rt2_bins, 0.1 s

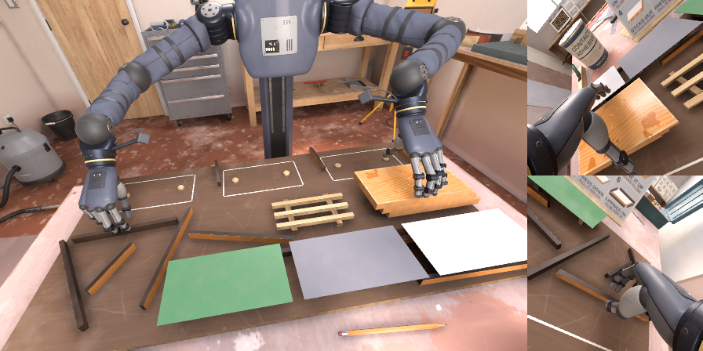R 664 -432 55, 0 0 -100, 100 10 0, 23, tips 15 28 125, 24 66 126, 6 65 126, -10 40 66, -22 39 60. L 623 243 99, 0 0 -100, -100 -6 0, 96, tips 15 29 113, 21 -122 113, 4 -123 115, -13 -123 111, -29 -119 90. Base. Camera 1061 -86 482, -78 -1 -63, 4 100 -6

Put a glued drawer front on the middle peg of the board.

0 128 128 128 128 128 128 195 128 128 128 128 128 128 128 128 128 128 128 128 128 128 128 129 131 125 128 128 130 0 128 128 128 128 128 128 128 128 128 128 128 128 128 128 128 128 128 128
